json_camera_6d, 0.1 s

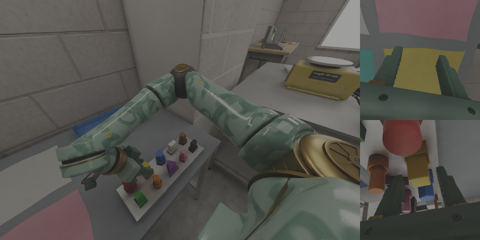R -124 161 421, 34 42 84, -75 -42 51, 46. L -442 252 132, 1 78 62, 61 49 -62, 49. Base. Camera 460, 0 -77 -63
{"right": {"position": [-0.124, 0.161, 0.421], "rotation": [-0.575, 0.800, -0.173, -0.745, -0.424, 0.515], "gripper": 0.046}, "left": {"position": [-0.442, 0.252, 0.132], "rotation": [0.790, -0.386, 0.476, 0.613, 0.490, -0.619], "gripper": 0.049}, "base": [0.000, 0.000, 0.000]}

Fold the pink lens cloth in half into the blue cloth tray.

{"right": {"position": [-0.128, 0.139, 0.401], "rotation": [-0.579, 0.795, -0.183, -0.745, -0.424, 0.515], "gripper": 0.046}, "left": {"position": [-0.442, 0.254, 0.133], "rotation": [0.790, -0.386, 0.477, 0.614, 0.491, -0.618], "gripper": 0.046}, "base": [0.000, 0.000, 0.000]}
